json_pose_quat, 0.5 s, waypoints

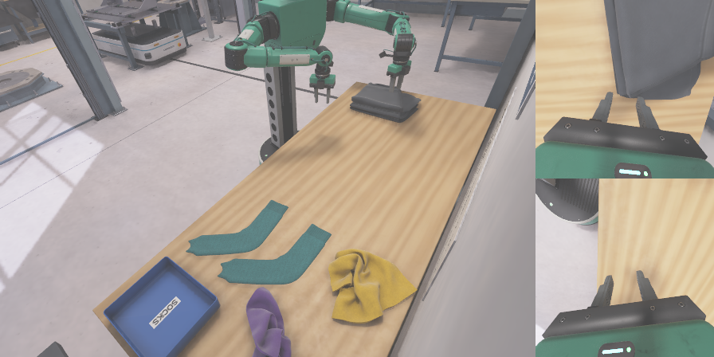R 527 -212 962, 1 1 -100, 82 57 1, 43. L 689 112 964, 1 0 -100, 0 100 0, 44. Base. Camera 1483 -1108 1646, -65 37 -67, 57 82 -10
{"right": {"position": [0.527, -0.212, 0.962], "rotation": [0.002, 0.462, 0.887, 0.004], "gripper": 0.043}, "left": {"position": [0.689, 0.112, 0.964], "rotation": [0.004, 0.001, 1.000, -0.001], "gripper": 0.044}, "base": [0.000, 0.000, 0.000]}

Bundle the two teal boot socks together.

{"right": {"position": [0.527, -0.212, 0.961], "rotation": [0.001, 0.461, 0.888, 0.005]}, "left": {"rotation": [0.004, 0.001, 1.000, 0.000]}, "base": [0.012, -0.063, 0.016]}
